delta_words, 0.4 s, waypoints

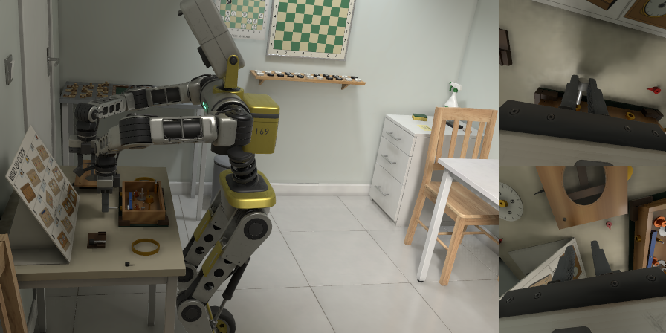R -486 752 1709, 0 100 0, 98 0 21, 28. L -390 819 1583, 0 100 0, -21 0 98, 16. Base. Camera 854, 4 37 93, 99 -11 0

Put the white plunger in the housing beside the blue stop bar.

R right 0 tipaway 0 L right 11 down 1 away 1 tipaway 0 close 16 B500500500
